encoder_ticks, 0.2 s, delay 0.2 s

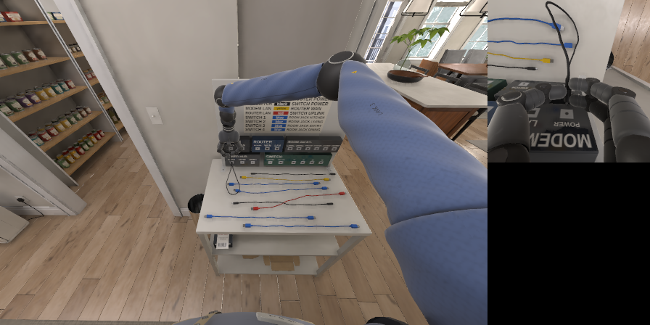R joints 101 7 -114 76 -68 12 71, 885 79 200, 7 2 -100, 1 100 2, 3, tips 0 -15 160, 15 9 161, -15 12 160. Torso joints 850. Base. Head 0 42. Camera 143 -3 812, 74 0 -67, 0 -100 0
3196,2128,749,2916,1278,2185,2853,3,0,-15,160,15,9,161,-15,12,160,850,0,0,2048,2048,2527

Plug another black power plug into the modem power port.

3195,2120,747,2893,1279,2188,2839,0,0,3,147,15,-4,152,-15,-5,151,850,0,0,2048,2049,2526
